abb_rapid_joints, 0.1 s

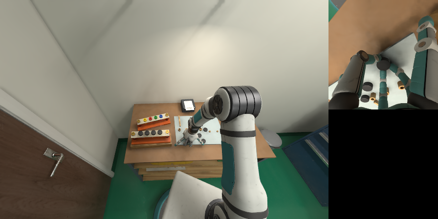R joints -26 44 116 1 21 0, 468 201 875, 0 1 -100, 91 42 0, 30, tips 0 -22 145, 106 -34 136, 14 19 146, -14 19 145, -104 -34 137. Torso joints 796. Base. Camera 14 218 1738, 60 25 -76, 39 -92 0
MoveAbsJ [-26.0,43.6,115.5,0.8,20.5,0.3], vmax, fine, tool0;
g_MoveTo 29.9;
Set_thumb [0.0,-21.5,145.4];
Set_index [105.6,-34.1,135.5];
Set_middle [13.8,19.4,145.5];
Set_ring [-14.0,18.9,145.4];
Set_little [-104.2,-33.7,136.8];
Set_torso [796.0];
Set_base [0.0,0.0,0.0];

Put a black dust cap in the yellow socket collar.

MoveAbsJ [-26.0,43.2,115.7,0.8,20.8,0.3], vmax, fine, tool0;
g_MoveTo 15.4;
Set_thumb [0.0,-8.9,139.0];
Set_index [99.4,-32.1,140.1];
Set_middle [6.6,9.1,139.7];
Set_ring [-6.7,9.1,139.8];
Set_little [-99.6,-32.7,140.4];
